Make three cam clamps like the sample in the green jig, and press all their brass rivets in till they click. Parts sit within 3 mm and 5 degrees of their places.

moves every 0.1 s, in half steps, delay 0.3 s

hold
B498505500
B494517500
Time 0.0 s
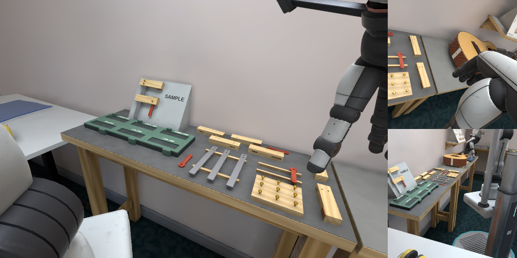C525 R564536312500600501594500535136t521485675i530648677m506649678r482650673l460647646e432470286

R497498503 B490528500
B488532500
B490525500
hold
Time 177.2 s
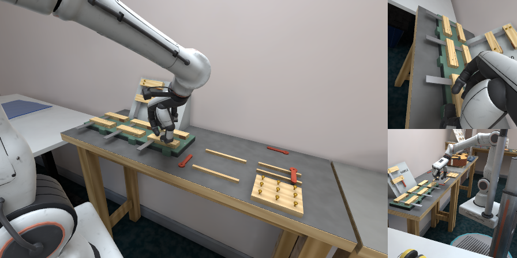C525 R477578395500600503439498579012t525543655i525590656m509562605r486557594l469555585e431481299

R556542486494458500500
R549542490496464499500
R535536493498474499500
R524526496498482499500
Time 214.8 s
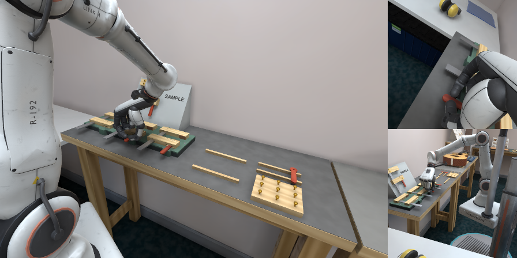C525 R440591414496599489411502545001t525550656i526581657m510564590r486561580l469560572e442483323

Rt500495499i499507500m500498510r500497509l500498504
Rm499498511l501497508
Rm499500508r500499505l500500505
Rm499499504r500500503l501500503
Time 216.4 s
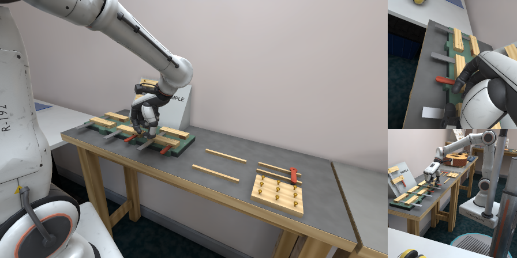C525 R458584408492599492435500576011t525544655i525590656m509562605r486557594l470556584e439481311

R604498461500564494500
R604500461499564494500
R604500461499564494500
R606500463498564492500
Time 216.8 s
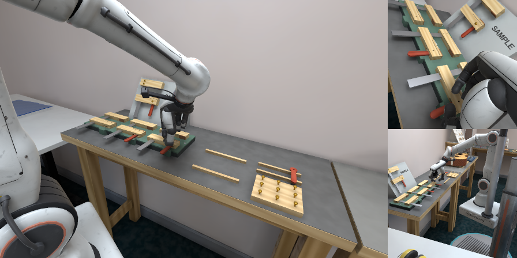C525 R482584400490599498480500598011t525544655i525590656m509562605r486557594l470556584e434480302

R606498463498566492500
R604498463498566492500
R602498464498562492500
R593498468497556495500
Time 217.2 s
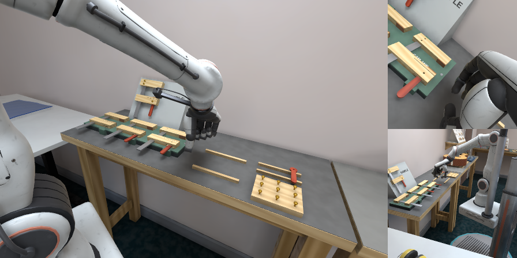C525 R505584392491600501529501596011t525544655i525590656m509562605r486557594l470556584e430481300

R587500470497554495500
R583500471496552493500
R578498472496550493500
R578498474497550495500
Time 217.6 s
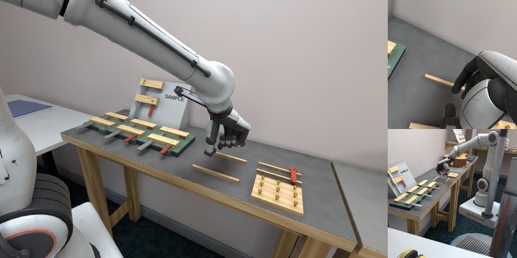C525 R526584385493600504569502573011t525544655i525590656m509562605r486557594l470556584e432481301

R580500474497550495500
R580500474495548495500
R588500472495554495500
R599502467495562495500
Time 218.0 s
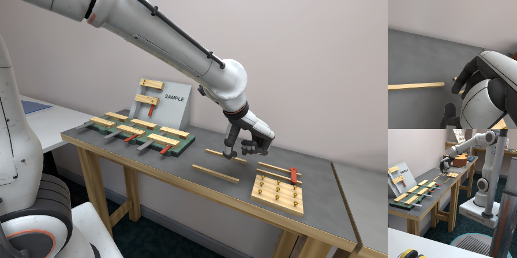C525 R544584379495600504591502541011t525544655i525590656m509562605r486557594l470556584e437480305

R603506466493564496500
R601512466493562498500
R584514473495552497500
R567514479495542497500
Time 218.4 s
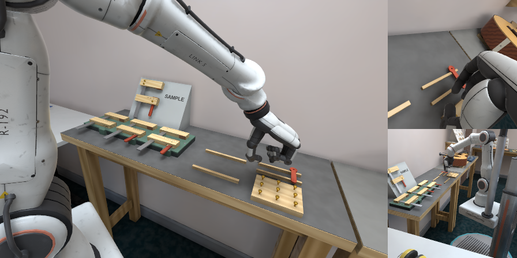C525 R567585371498600503600503492011t525544655i525590656m509562605r486557594l470556584e453483315

R548512486495530497500
R531512490495520497500
R515506494497510497500
hold
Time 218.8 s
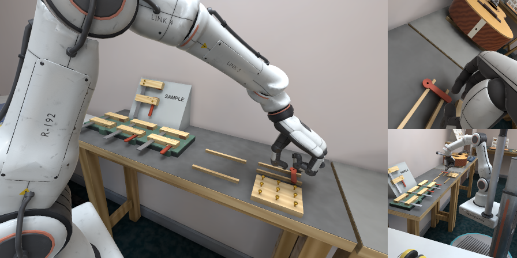C525 R581588366498600502593503462011t525544655i525590656m509562605r486557594l470556584e465488321

hold
hold
hold
hold
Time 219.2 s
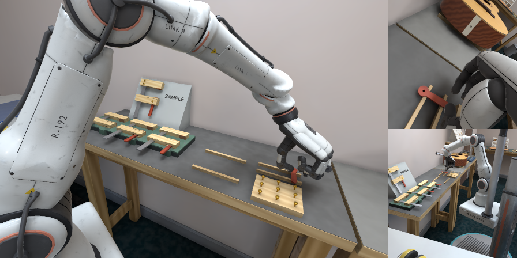C525 R585589365499600501590501457011t525544655i525590656m509562605r486557594l470556584e469490324

R498502499
R498508499500502500500
R498516499
R498520499
R498520499
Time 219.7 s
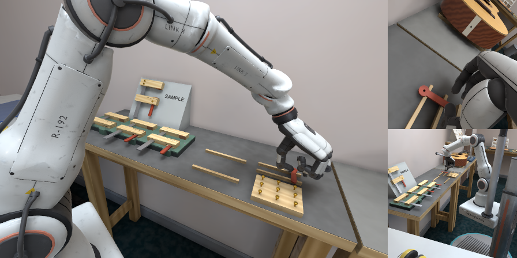C525 R584590365499600500590501457011t525544655i525590656m509562605r486557594l470556584e469490324

R498516499
R498512499
R498508499
hold
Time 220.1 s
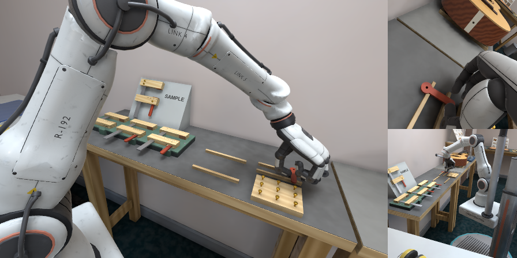C525 R584594365499600500590501456011t525544655i525590656m509562605r486557594l470556584e471491325

hold
Rt500502500i500498501
Rt500505500i500496501
hold
Ri501495500
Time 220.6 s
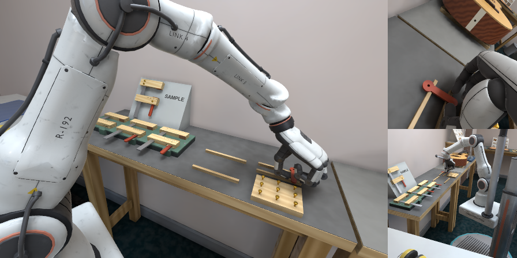C525 R584596365499600500590501456011t525544655i525590656m509562605r486557594l470556584e471491325

Rt500502500i501495500
Rt500502500i501495500
Rt500503500i500495500
Rt500503500i500495500
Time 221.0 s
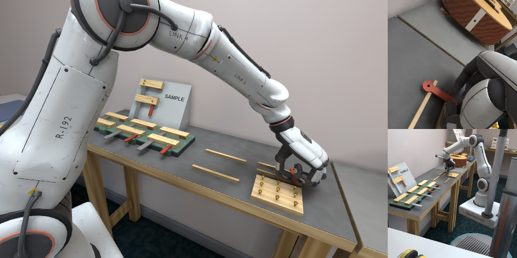C525 R584596365499600500590501456004t525548655i526586657m509562605r486557594l470556584e471491325

Rt500499500i499500500
Rt500503498i500497498m500500499r500500498l500500499
Rm500500496r500500496l500500498
Rt500504498i501496499r500500496l500500497
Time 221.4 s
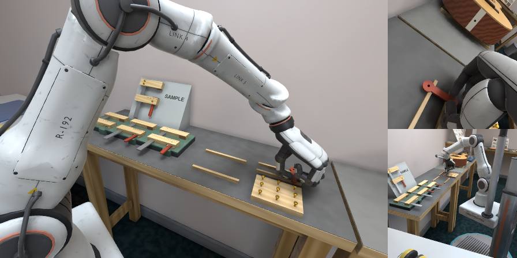C525 R584596365499600500590501456000t525550655i526581657m509562605r486557594l470556584e471491325

Rm500500496r500500496l501501497
Rt501505498i501495498m500500496r500501497l501501497
Rt501506498m500500496r500501497l501501497
R498498499t501507497i501494497m500500496r500501497l500501497
